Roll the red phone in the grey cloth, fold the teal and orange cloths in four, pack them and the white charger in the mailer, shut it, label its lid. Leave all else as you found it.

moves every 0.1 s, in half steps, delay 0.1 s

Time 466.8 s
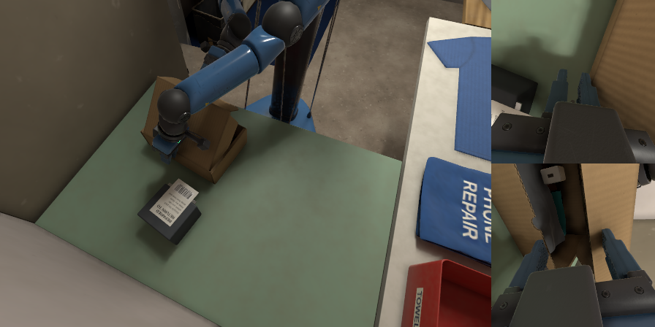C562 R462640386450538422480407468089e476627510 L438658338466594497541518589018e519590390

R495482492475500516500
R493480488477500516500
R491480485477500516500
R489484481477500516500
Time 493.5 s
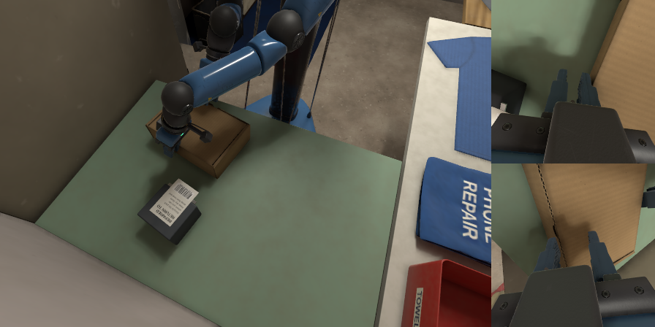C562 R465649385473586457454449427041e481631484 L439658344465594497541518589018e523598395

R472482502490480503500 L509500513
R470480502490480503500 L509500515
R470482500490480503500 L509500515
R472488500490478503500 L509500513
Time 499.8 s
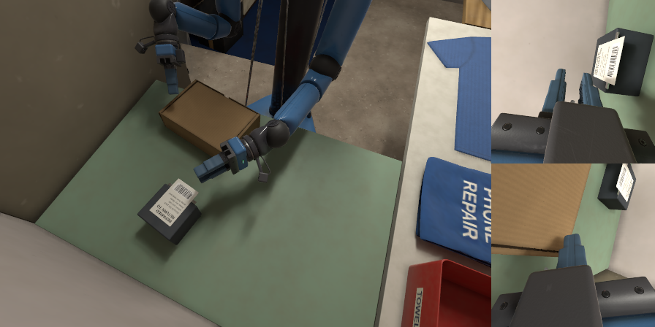C562 R440641386506567426504426433000e477649480 L466641314414505450505600503022e560643410

Re480538475 L500540500e500542500
Re480536475 L500538500e500540500
R500500500e481532477 L500534500e500536500
R500500500e483528479 L500530500e500532500
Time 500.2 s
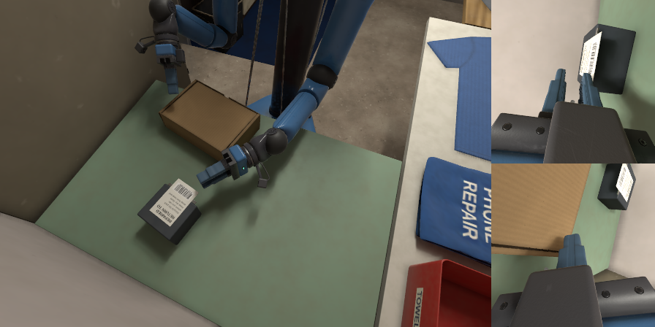C562 R440641386506567426504425433000e474655476 L466649314414505450505600503022e560649410

Re485522481 L500526500e500526500
Re489518485 L500520500e500522500
R500502500 L500516502e500516500
L500510502e500510502
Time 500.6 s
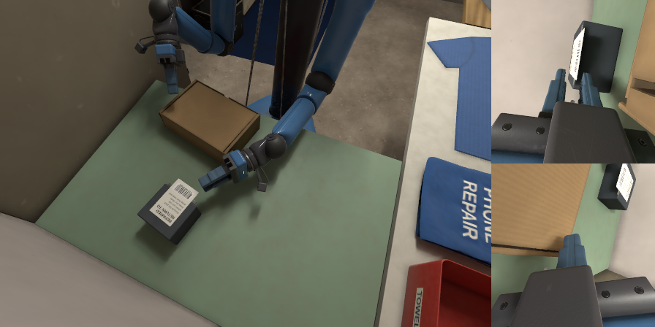C562 R440641386506567426504425433000e470660472 L466655314414505450505600503022e560656410

hold
hold
L498500498
L494502496
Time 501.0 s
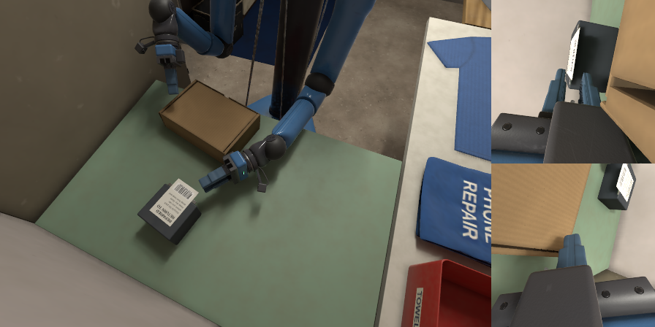C562 R440641386506567426504425433000e470661471 L466656314414505450505600503022e560657410

L488502493500500502500
L486500493
L484500493
L484500493498500500500
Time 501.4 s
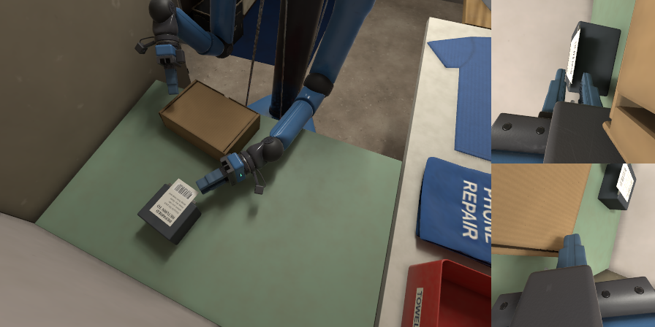C562 R440641386506567426504425433000e470661471 L463656312414505450504600503022e558655408

L483500491
L486500493
L486500493500500502500
L484500493
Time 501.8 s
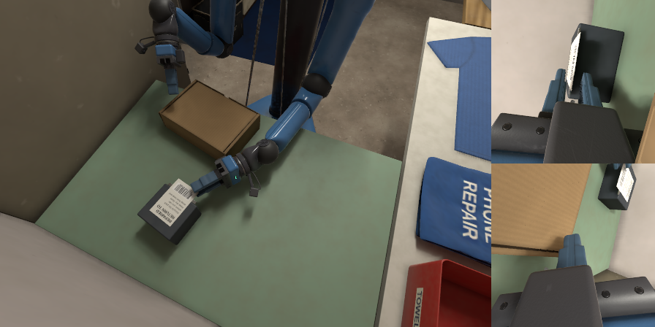C562 R440641386506567426504425433000e470661471 L459656311414504450504600502022e555654405

L488500495
L492500495
hold
hold
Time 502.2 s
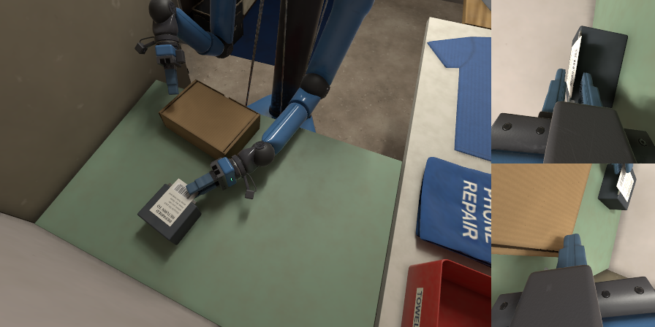C562 R440641386506567426504425433000e470661471 L457656309414503450503600502022e554653404

hold
L500500502500500500478
hold
L500498500
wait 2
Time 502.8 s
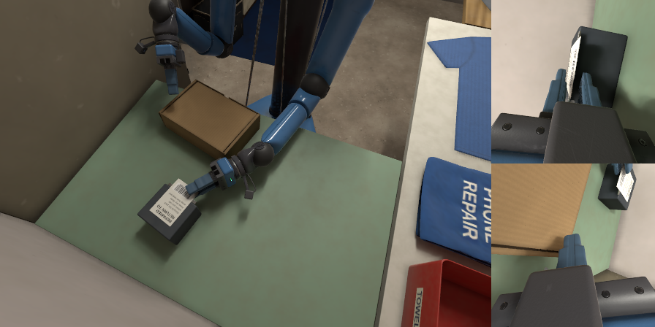C562 R440641386506567426504425433000e470661471 L457656309414503450503600502006e554653404

hold
hold
hold
hold
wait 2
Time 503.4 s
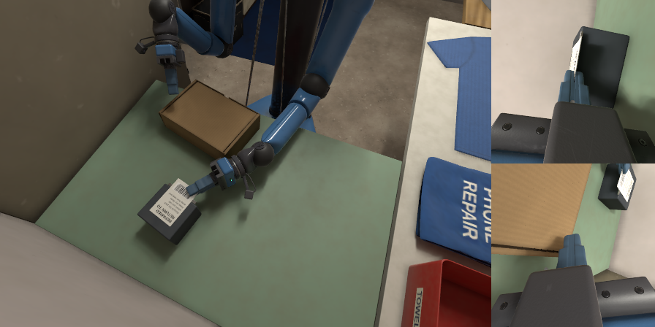C562 R440641386506567426504425433000e470661471 L457656309414503450502600502000e554653404

hold
L502502500
L502498502
L504494502
L504490504
L504490506
L506490506
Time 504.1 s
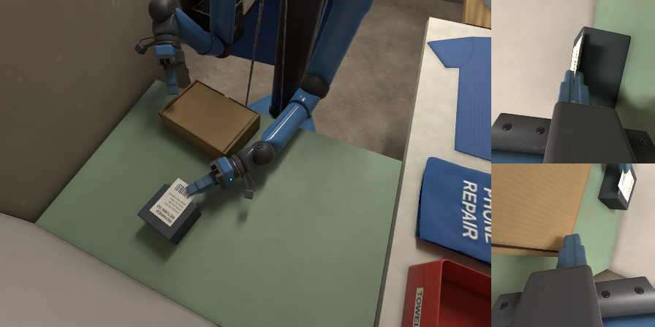C562 R440641386506567426504426433000e470661471 L457655310414504450503600502000e554653405

L504488502
L502490502
L500490502
L500490502
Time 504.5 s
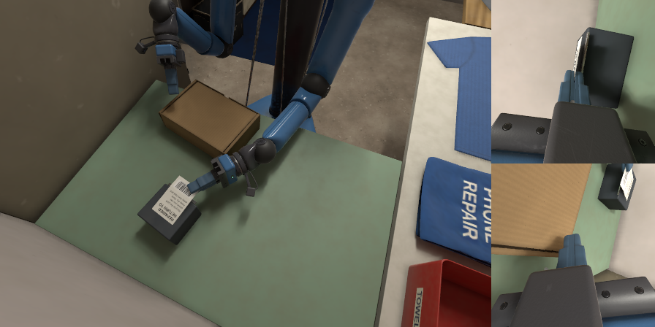C562 R440641386506567426504425433000e470661471 L458653310414504450503600502000e555654405

L502490504
L504492504
L502492502
L502490502
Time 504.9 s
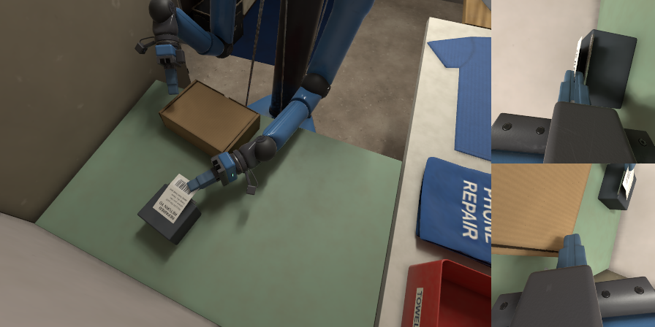C562 R440641386506567426504425433000e470661471 L458651311414503450503600502000e555654406

L502490502
L502492504
L502492504
hold
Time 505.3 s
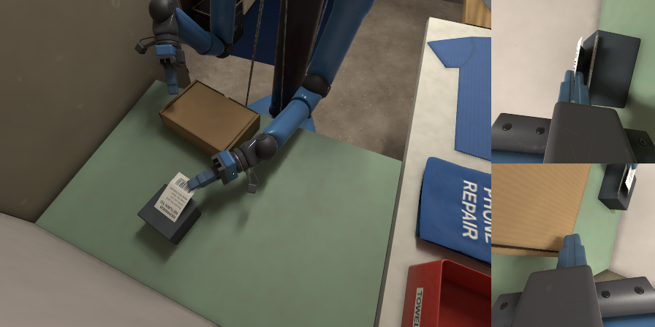C562 R440641386506567426504425433000e470661471 L459649311414503450503600502000e555654406

hold
hold
L500490500
L502478500
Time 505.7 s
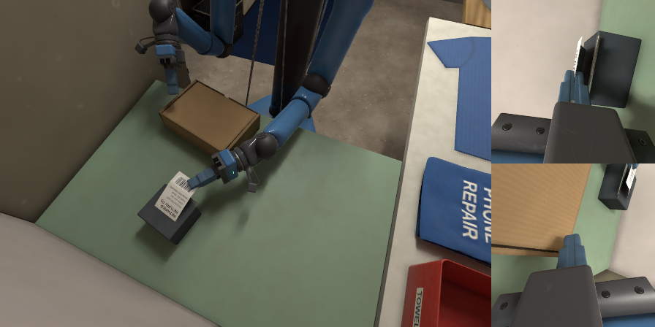C562 R440641386506567426504425433000e470661471 L459649311414504450503600502000e555654406

L502468500
L502464502
L502464504
L503468508500500502500
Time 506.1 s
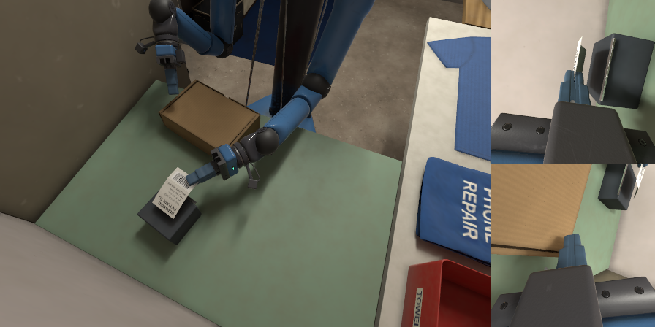C562 R440641386506567426504425433000e470661471 L459641312414504450503600502000e555654406

L505472516
L510478527500500498500
L513478543
L516480559502500498500
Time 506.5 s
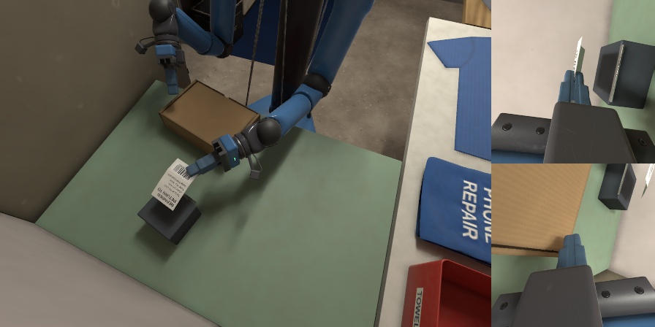C562 R440641386506567426504426433000e470661471 L461636316414504449503600502000e556655408

L518484569
L521488573502502498500
L519492571
L514496569500502498500
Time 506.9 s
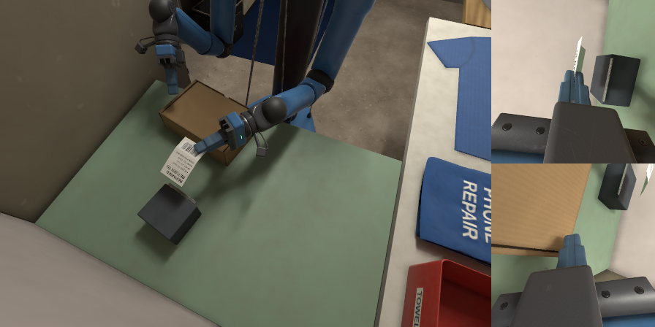C562 R440641386506567426504425433000e470661471 L465633331414506450505600503000e561659417

L512498569500500498500
L511500573502500498500
L511500575502502498500
L511500573502502498500
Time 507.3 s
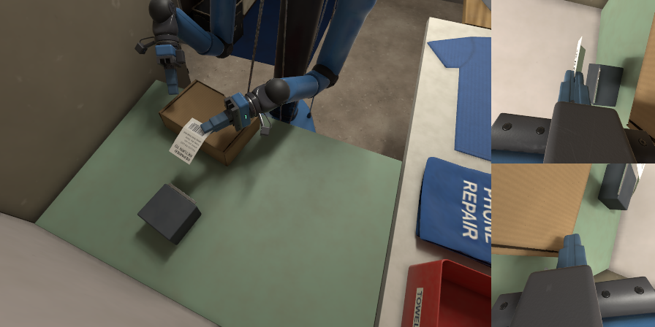C562 R440641386506567426504425433000e470661471 L468633349414508450507600504000e570662430

L511500571
L508500570502500498500
L508500566502502496500
L510502559
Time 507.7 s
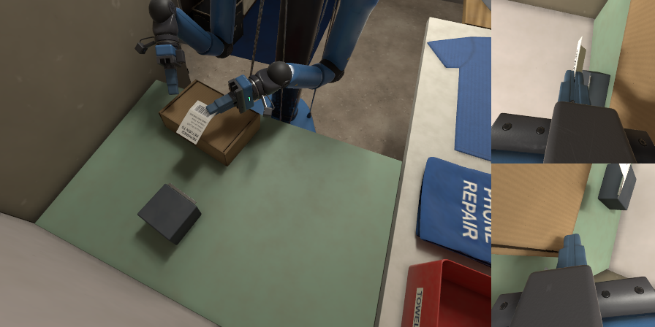C562 R440641386506567426504425433000e470661471 L470633364414511451509599506000e577663437

L512506555
L509508554502500498500
L509510552
L509510550500502498500
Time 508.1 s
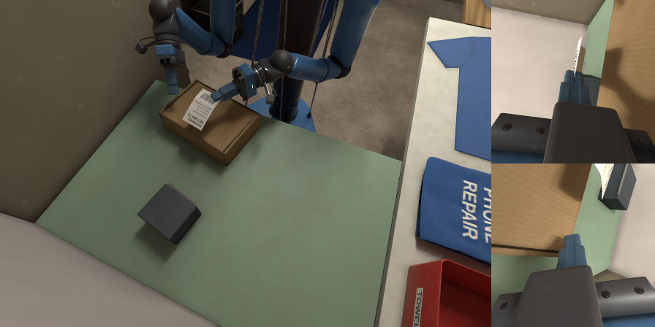C562 R440641386506567426504425433000e470661471 L473635376414512451511599506000e585663442

L506508538500502498500
L504506524
L501504512
hold
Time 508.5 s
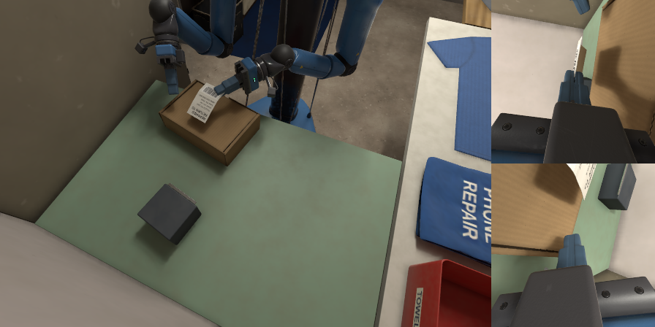C562 R440641386506567426504425433000e470661471 L474636382414513452512599506000e589662444

hold
hold
hold
R504498498 L500506500
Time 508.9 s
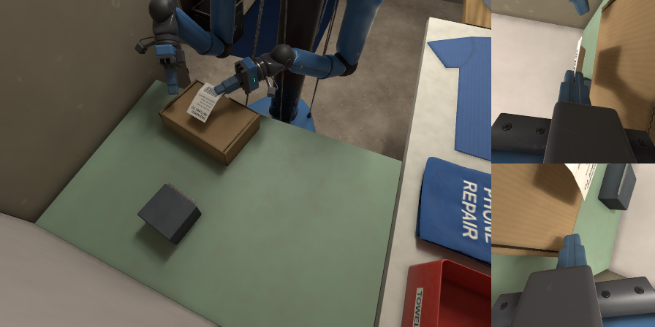C562 R440641386506567426504425433000e470661471 L474636382413513452511599506000e589662444

R506500496502498502500 L500514500502500498500
R508502494 L502520500
R511502489502498500500 L502524500
R513502489502498500500 L500524502
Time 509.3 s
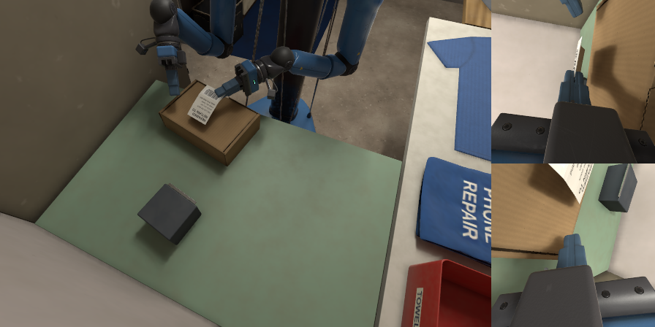C562 R441642384506568427506426433000e470661470 L474640382414514452512599507000e591662444

R513502489502498500500 L500522502
R513502487502498500500 L500518500502500498500
R515504485504498500500 L500516500
R515504485504498500500 L500514500
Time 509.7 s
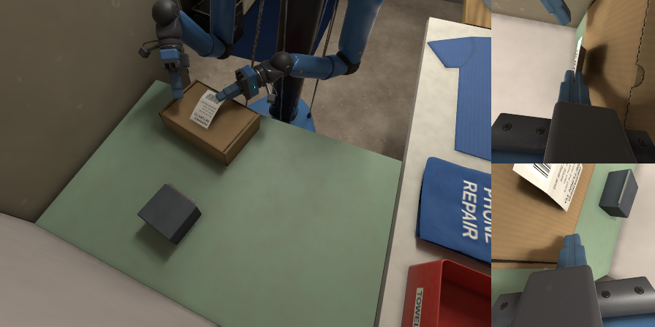C562 R445642381507569428507428431000e470661468 L474645382414515452513599508000e592662445

R517504485502498502500 L502512502500500498500
R519506485502496502500 L502510502
R521506483 L502508504502500498500
R519506483504498500500 L502508504
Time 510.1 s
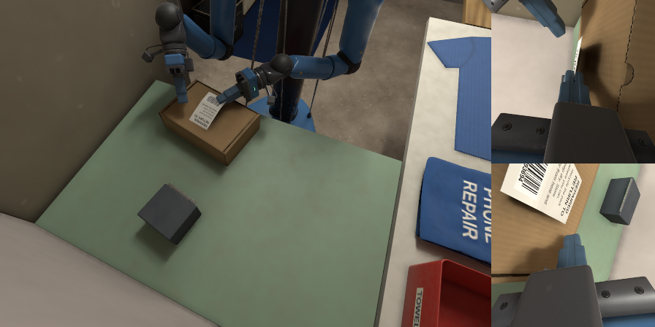C562 R448643378508571430509429430000e470661467 L474647383414516452514599508000e592662445

R519508481504498500500 L502506502
R519508481502498500500 L500508502500500498500
R519508483502498500500 L500508502
R517508485502498500500 L502506502
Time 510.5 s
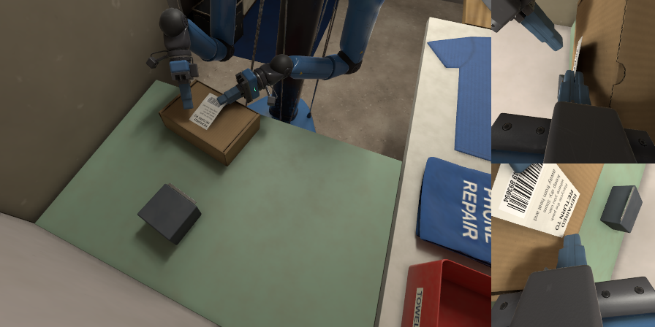C562 R453646374509572432510431428000e471660464 L474649383414518452516598509000e593661446

R515508485502498502500 L502506502
R517508485502498502500 L500506502
R517510485502498500500 L500506502
R515510487502498500500 L502506500
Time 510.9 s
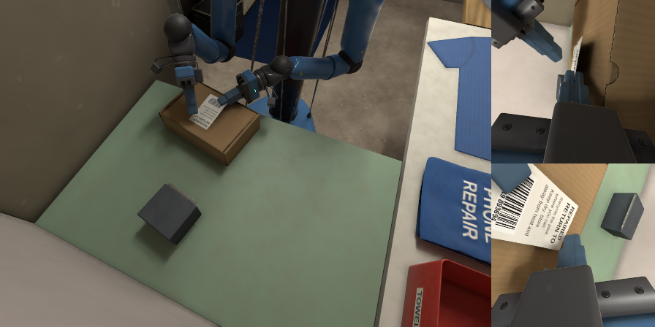C562 R456648370510574433511432427000e472660463 L475650384414518452516598509000e594661446

R515510487502498500500 L502506500
R511508489502498500500
R507506492 L500502502
hold
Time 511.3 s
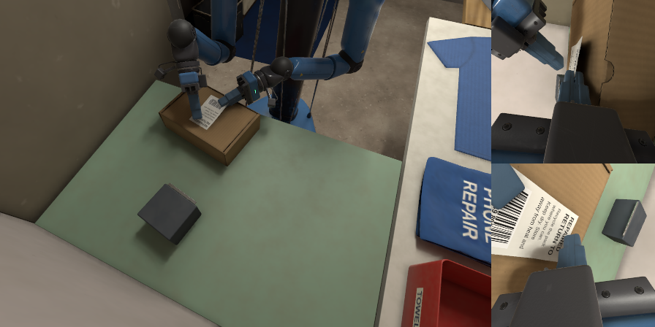C562 R459650368511575434512433426000e473660462 L475651384414518452516598509000e595661446

hold
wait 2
R500502500
R500510500
R500518500
